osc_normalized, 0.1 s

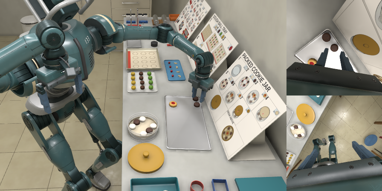R 324 -231 330, 0 0 -100, 0 -100 0, 110. L 506 376 56, 0 1 -100, 98 -22 -1, 38. Base. Camera 888 -596 821, -47 65 -60, 80 60 1

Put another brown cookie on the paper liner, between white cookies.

[0.000, 0.000, 0.000, 0.000, 0.000, 0.000, -1.00, 0.001, 0.001, -0.013, 0.000, 0.000, 0.000, 0.31, 0.000, 0.000, 0.000]
